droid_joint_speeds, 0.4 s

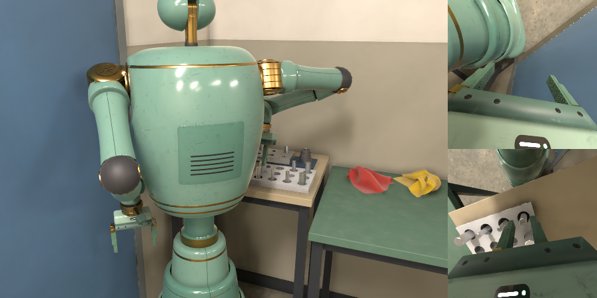R joints 77 84 -110 140 -130 78 -99, 216 -297 938, -14 14 -98, 72 70 0, 32. L joints -59 0 -8 130 15 -80 29, 33 205 775, 0 0 -100, 0 100 0, 110. Torso joints 408. Base. Camera -1053 256 1448, 90 -29 -31, -31 -95 0

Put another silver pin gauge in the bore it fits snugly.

[-0.19, -0.15, -0.07, -0.20, -0.10, -0.25, 0.11, 0.71, 0.00, 0.00, 0.00, 0.00, 0.00, 0.00, 0.00, 0.00, 0.000, 0.000, 0.000, 0.000]
